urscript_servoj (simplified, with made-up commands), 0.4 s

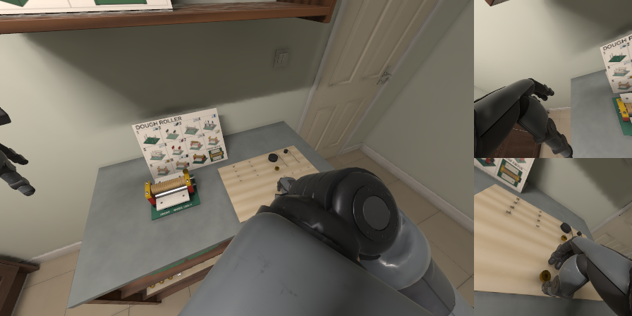R joints -62 10 13 128 1 -42 45, 163 -500 50, 1 0 -100, 61 -79 0, 36, tips 16 20 124, 26 73 125, 6 73 125, -13 40 67. L joints 92 57 -67 92 -107 79 -124, 604 58 431, 0 0 -100, -100 0 0, 96, tips 17 13 122, 29 -106 123, 6 -107 125, -18 -107 121. Torso joints 757. Base. Head -53 47. Camera 98 -63 712, 41 -54 -73, -80 -61 0
right: servoj([-1.0803, 0.1779, 0.2354, 2.2301, 0.0112, -0.7274, 0.7793])
right: rq_move(158)
right: set_thumb([0.016, 0.020, 0.124])
right: set_index([0.026, 0.073, 0.125])
right: set_middle([0.006, 0.073, 0.125])
right: set_ring([-0.013, 0.040, 0.067])
left: servoj([1.6049, 1.0019, -1.1688, 1.6056, -1.8750, 1.3784, -2.1641])
left: rq_move(0)
left: set_thumb([0.017, 0.013, 0.122])
left: set_index([0.029, -0.106, 0.123])
left: set_middle([0.006, -0.107, 0.125])
left: set_ring([-0.018, -0.107, 0.121])
set_torso([0.757])
set_base([0.000, 0.000, 0.0000])
set_head([-0.9203, 0.8202])

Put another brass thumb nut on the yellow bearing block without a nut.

right: servoj([-1.0436, 0.1559, 0.2235, 2.1614, -0.0184, -0.6885, 0.7739])
set_base([0.000, 0.000, -0.0001])
